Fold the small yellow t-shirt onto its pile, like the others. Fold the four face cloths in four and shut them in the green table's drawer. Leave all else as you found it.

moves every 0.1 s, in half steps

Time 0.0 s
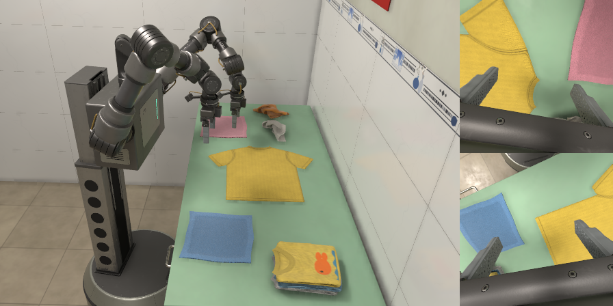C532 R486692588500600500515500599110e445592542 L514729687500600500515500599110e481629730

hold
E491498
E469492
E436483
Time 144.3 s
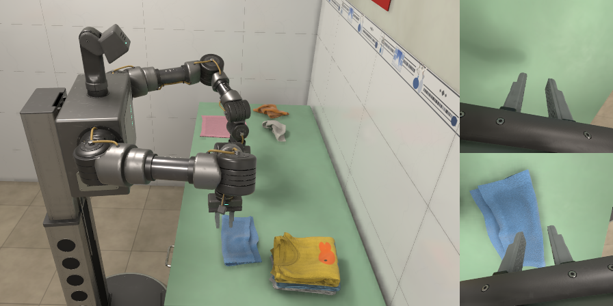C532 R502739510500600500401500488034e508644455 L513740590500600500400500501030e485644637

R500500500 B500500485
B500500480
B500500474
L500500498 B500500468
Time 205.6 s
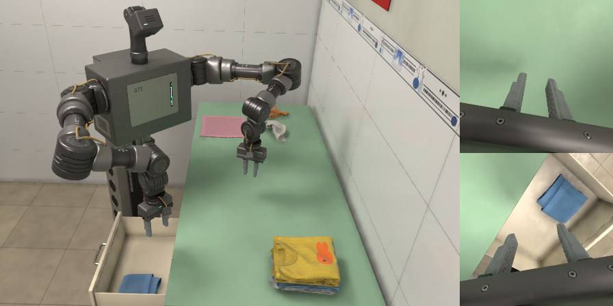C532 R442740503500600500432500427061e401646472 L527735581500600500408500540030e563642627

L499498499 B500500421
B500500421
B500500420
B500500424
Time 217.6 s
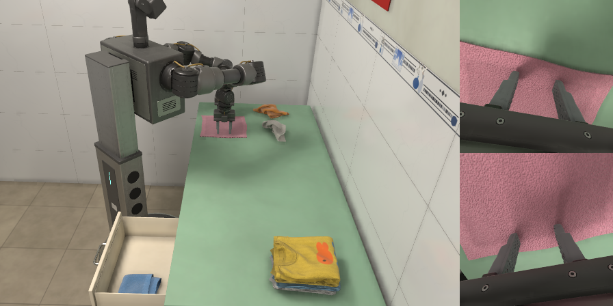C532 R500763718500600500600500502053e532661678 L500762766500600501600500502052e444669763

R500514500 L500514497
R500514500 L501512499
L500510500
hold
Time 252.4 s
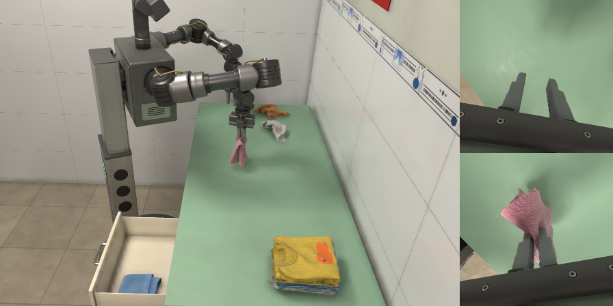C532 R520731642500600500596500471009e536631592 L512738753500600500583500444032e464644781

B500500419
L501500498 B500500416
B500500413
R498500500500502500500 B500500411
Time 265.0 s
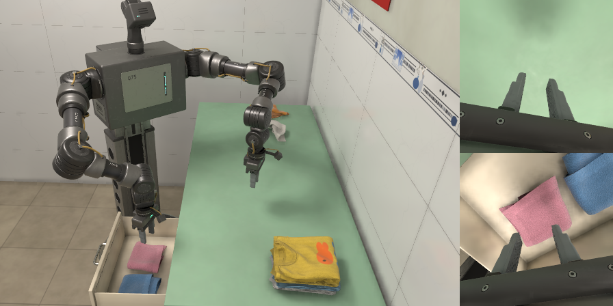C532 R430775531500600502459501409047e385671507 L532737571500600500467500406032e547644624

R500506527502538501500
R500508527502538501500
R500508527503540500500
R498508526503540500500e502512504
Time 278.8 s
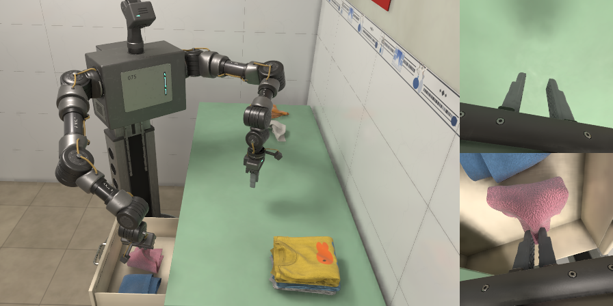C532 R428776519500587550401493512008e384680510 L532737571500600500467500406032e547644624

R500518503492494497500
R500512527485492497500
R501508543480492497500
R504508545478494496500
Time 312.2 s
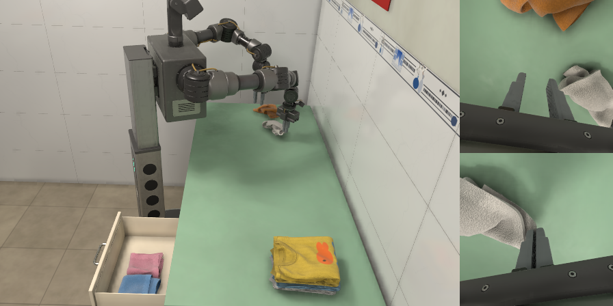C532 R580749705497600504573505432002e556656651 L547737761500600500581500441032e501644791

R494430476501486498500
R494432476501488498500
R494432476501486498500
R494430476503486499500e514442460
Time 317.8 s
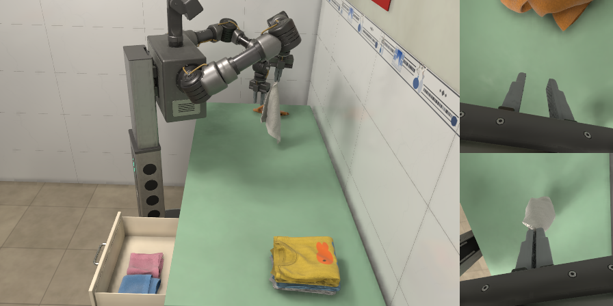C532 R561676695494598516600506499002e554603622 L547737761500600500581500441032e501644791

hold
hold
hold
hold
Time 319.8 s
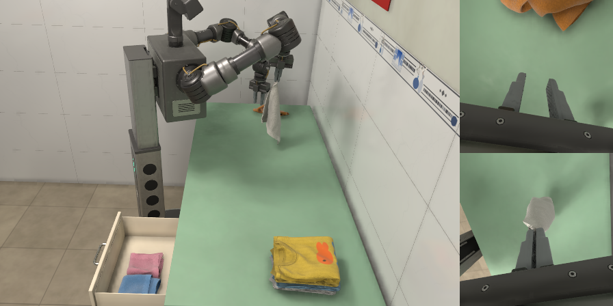C532 R561676695494598516600506499002e554603622 L547737761500600500581500441032e501644791

hold
hold
hold
R498498499500514500500 L498494493499512491500
R498494499500528500500e495488496 L495488485497522484500
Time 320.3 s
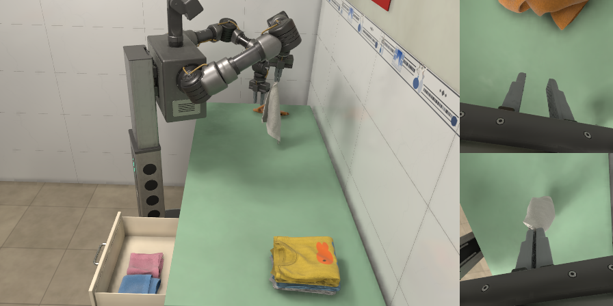C532 R561676695495598517600506494002e554603622 L547737761503600500578498438032e500644792

R496492501500538500500e489480496 L494484481497530478500
R496490501500538500500e489482496 L492484480497530478500
R494492500500540500500 L493484478497532478500
R498492499500540500500 L495484479495530477500
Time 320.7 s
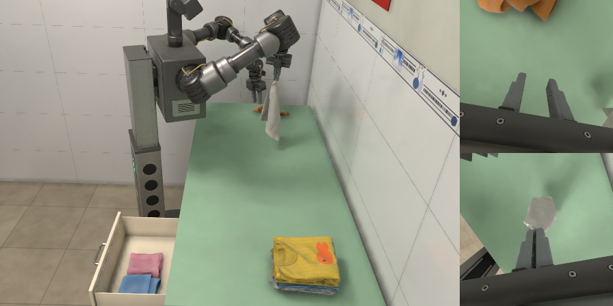C532 R560675695499598517595506469002e553600622 L546734757517599496563487424032e494643797

R498492499500540500500 L497484480495530477500
R498492499500540500500e492486504 L496486482495530477500
R496492501500540500500e485478505 L494486481497532478500
R496492501500540500500e485478505 L492486480497532478500
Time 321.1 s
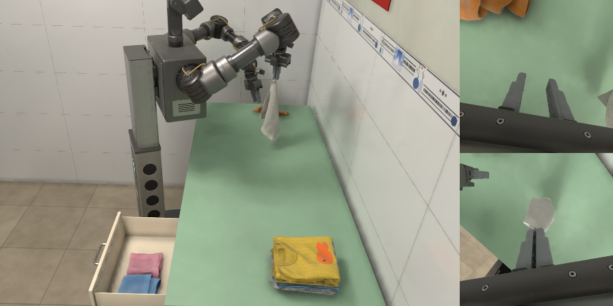C532 R560673695504598517584506445002e552598622 L545731753530595489544477413032e488643803

R496492501500540500500e491490507 L493484478497532478500
R497492501500540500500 L495484479495530477500
R497492501500540500500 L495486477497528478500
R496492501498540499500e488486511 L496486475498526476500
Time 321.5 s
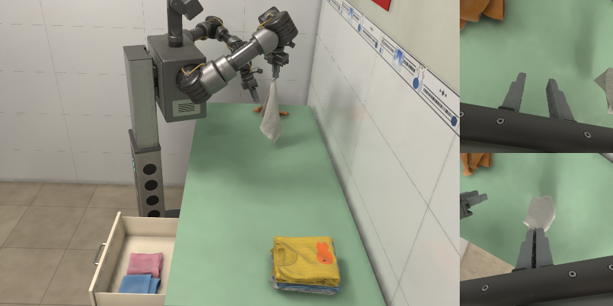C532 R559672696508598516566506426002e550597623 L544728749540590481522470407032e481645808

R496492501498540499500e481476512 L497484473499524474500
R496492499500540500500e481478510 L495484473499524474500
R496492501500540500500e488486511 L493484472499524474500
R496494499500538500500e485486512 L495484473501526475500
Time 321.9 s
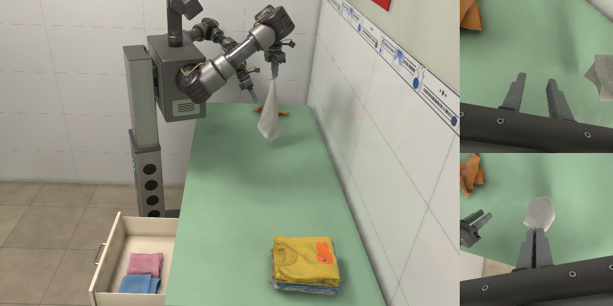C532 R558670696512599513545506411002e547593625 L543725744551582473502468405032e475649811

R498494499500540500500e480480514 L497484473501526475500
R498492499500540500500 L497484473499526474500
R496490501500540500500 L495484473498524476500
R496492501500540500500e481486517 L495484473499524474500
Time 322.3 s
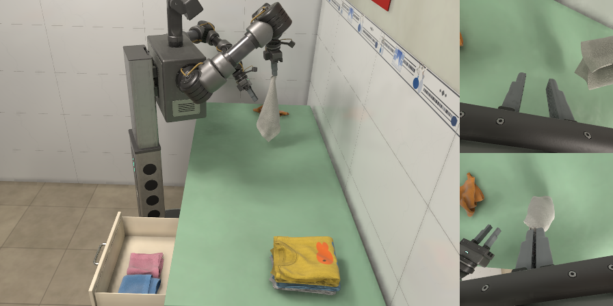C532 R558669696514599509521506402002e544590628 L542722739559573464481469407032e469654814

R496494501500540500500e475478517 L496484471499524474500
R498492499500540500500 L497484471499524474500
R496492501500540500500 L501486475499522474500
R496492501500540500500 L504488478499518474500
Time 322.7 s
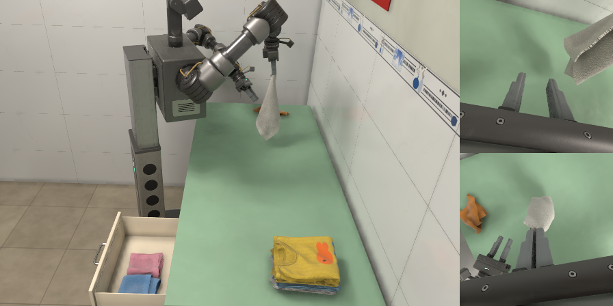C532 R557668696516599505494506400002e541588630 L542720734564562455462474411032e464659816

R496492499498540499500e483490519 L506488477499516472500
R498492499498540499500e476482519 L508486477499516472500
R498492499500540500500e476482519 L506486477499516472500
R496492501500540500500e477486517 L508486477497516471500
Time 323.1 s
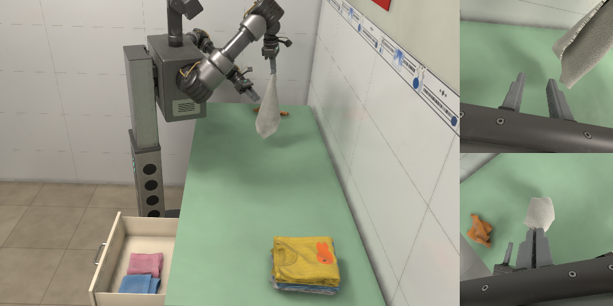C532 R557667696517599500469506405002e537585634 L543717730569550448449481416032e460665816

R496492501500540500500e477486517 L508488477497516471500
R498492499500540500500e479490518 L508488477497516471500
R497492501500540500500e486496516 L508486477499516472500
R496492501500538500500e486496516 L506488477499514472500
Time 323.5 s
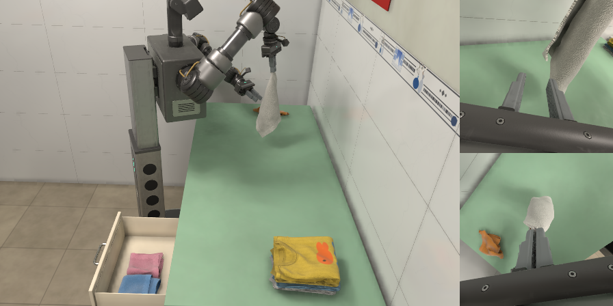C532 R556665696517599496448506415002e534583637 L545715726571538441439490421032e459671816

R496492499500540500500e481490517 L508486477499514472500
R496494499500538500500e481492517 L506488479499514474500
R498496499500526500500 L503492484498510482500
hold
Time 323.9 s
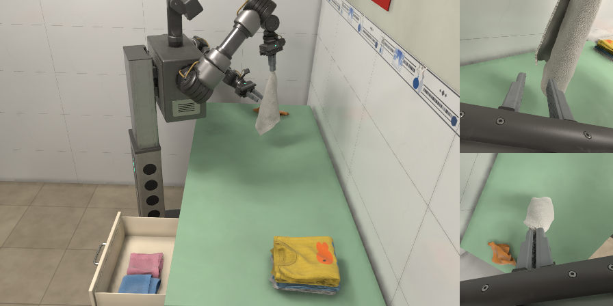C532 R556664696516599493429506430002e531582640 L546713722571526434432500427032e459676815

R500498500
hold
hold
hold
hold
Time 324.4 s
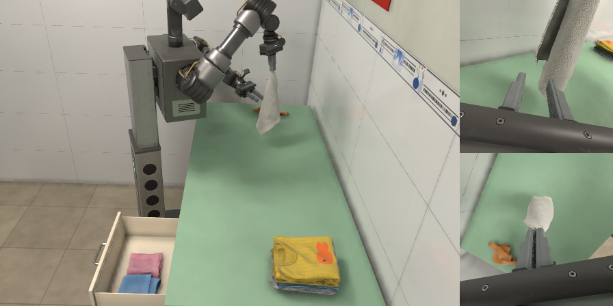C532 R556664696515599493429506430002e531582640 L546713722571526434432500427032e459676814

hold
hold
hold
hold
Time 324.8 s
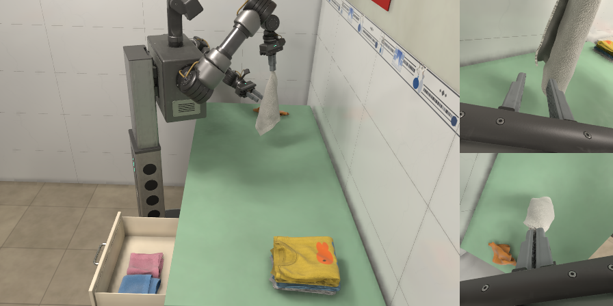C532 R556664696515599493429506430002e531582640 L546713722571526434432500427032e459676814

hold
hold
hold
L515504486500500500497
L531508473500500500494
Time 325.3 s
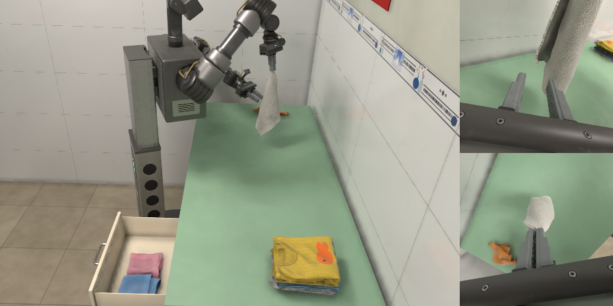C532 R555664696516599492429506430002e531582640 L548713721571525434432500427029e460676814

L543512462e556512473
L545514463500500500497
L543512462
L538514465
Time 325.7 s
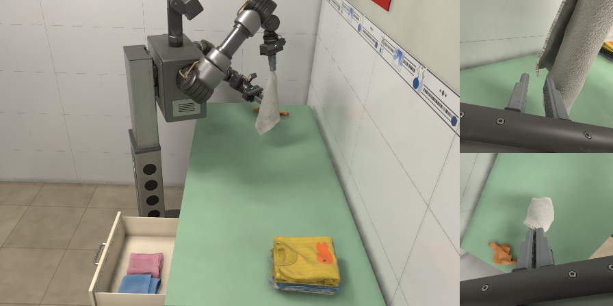C532 R556664696515599493429506430002e531582640 L556716714570525434431500427023e470679809

L532510469
L525508477
L520506480
L519508481
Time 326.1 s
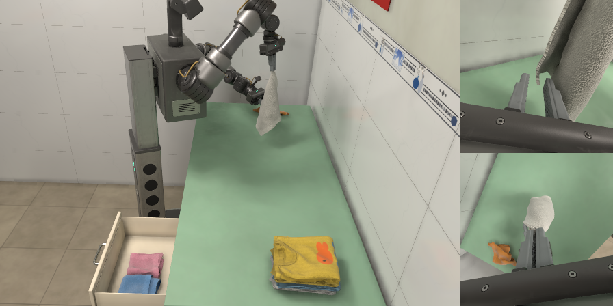C532 R556664696515599493429506430002e531582640 L561718709570525434432500427023e476681805

L520508480
L519506481
L511504487
L504502495
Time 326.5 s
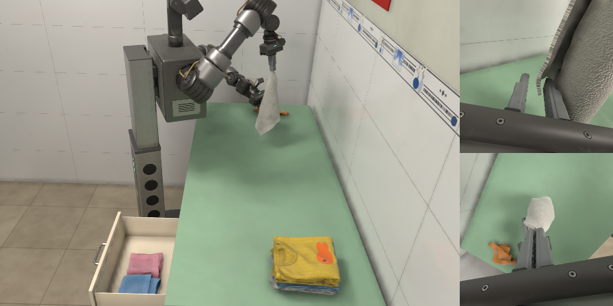C532 R556664696515599493429506430002e531582640 L564719706571525434432500427023e479683802

L500500500
hold
hold
hold
hold
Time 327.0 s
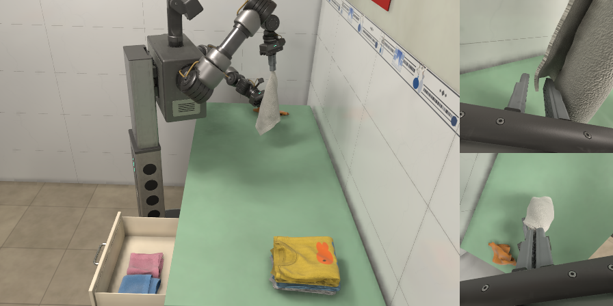C532 R556664696515599493429506430002e531582640 L564719706571525434432500427023e480683801

hold
L502500501
hold
hold
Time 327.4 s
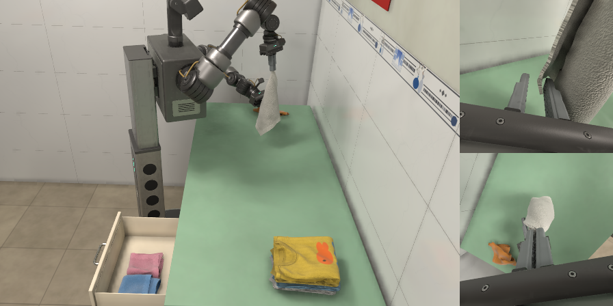C532 R556664696515599493429506430002e531582640 L564719706571525434432500427023e480683801

hold
hold
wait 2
L499500497500500500488
L497500497502500501477
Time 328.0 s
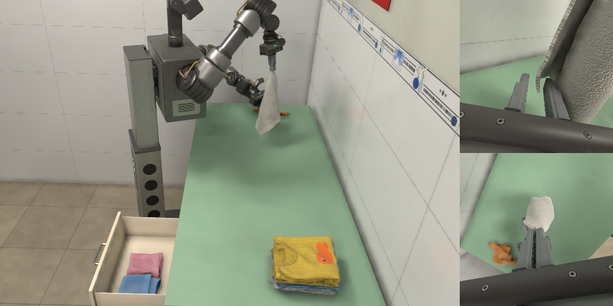C532 R556664696515599493429506430002e531582640 L564719706571525434432500427023e480683801

hold
L497498497
hold
hold
L500500500
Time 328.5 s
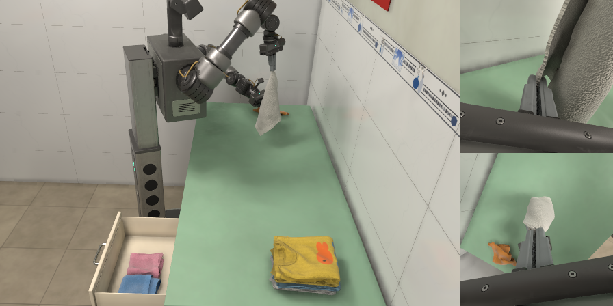C532 R556664696515599493429506430002e531582640 L564719706570526434432500427003e480683801

hold
hold
R499502496498484499500 L497500501501504503500
R498504493499470497500 L492500504503506503500
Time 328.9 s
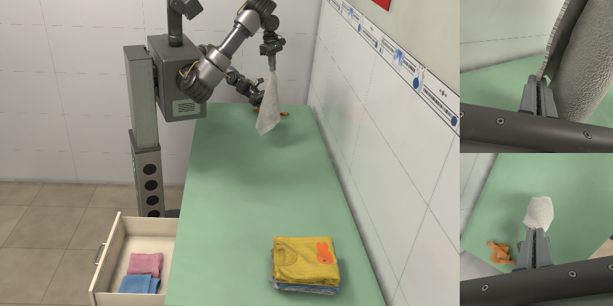C532 R556664696516598493431506428002e531582640 L564719706570527434431500428003e480683801

R498504489499460497500 L492498506505506504500
R496504486499458497500 L489498507504506506500
R499504485499458497500 L489496507506506506500
R498506487499458497500 L488496509508506507500
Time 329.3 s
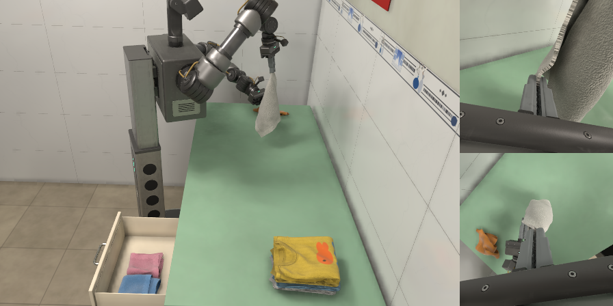C532 R555665693519598497455506411002e531580635 L562718707566532432428500431003e480679803

R498506487499458497500 L488496509508508507500
R499506485499458497500 L490496511508508507500
R499506485499458497500 L488496509507508509500
R500508483499458497500e503492469 L488496509510506508500
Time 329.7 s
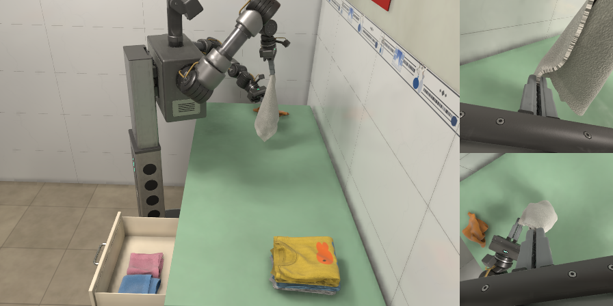C532 R555667691521598502482506402002e533579630 L559718709561538431425500434003e480674805

R500508483499458497500 L488496509510506508500
R502508484501458498500 L488496511510508508500
R501508485501458498500 L488494511509508510500
R502510484501460496500 L488494511511508510500
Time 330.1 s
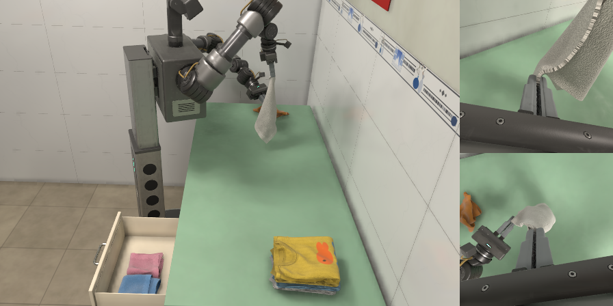C532 R555668688522597507506506400002e534579624 L557717711556545431422500437003e480668806

R500510483501460496500 L488492511512506508500
R500510483501458496500 L486492510512506508500
R500510483501458498500 L486492510512506508500e508460501
R502512484499458497500 L488490511512508508500e511456498
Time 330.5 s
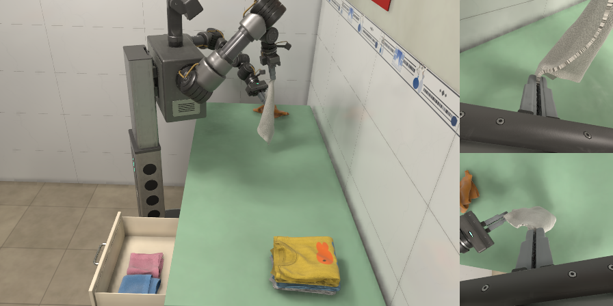C532 R555670684521597514536506407002e536579617 L555715713550554433420500440003e481661807

R502512484501458498500 L488492511512508508500
R501512485501458496500e508504467 L488490511512508508500
R501512485501458496500 L486490510514508509500
R502512484501458496500 L486488510514508509500
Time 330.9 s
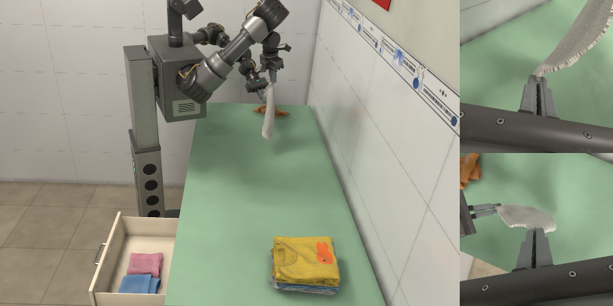C532 R556672682519596519557505418002e538581611 L553714715545561435417500444003e483654807

R500514483501458498500 L486488510514506509500
R502514484503458499500 L488490511514506509500
R501516485503458499500 L488488509514506509500
R501516485503460497500 L487488508514508509500
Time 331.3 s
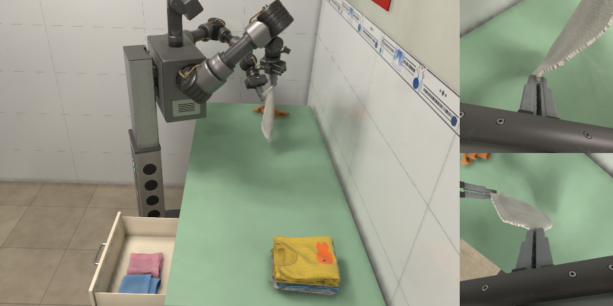C532 R556675679514596525577505437002e542584604 L550712717538569439415500447003e484647805

R501516485501460496500e512514472 L487486508516508510500
R501516485501458496500e512514472 L486486510516508510500
R501518485503458499500e512516472 L488484509516506510500
R500518487503458499500e514520473 L487484508514506507500
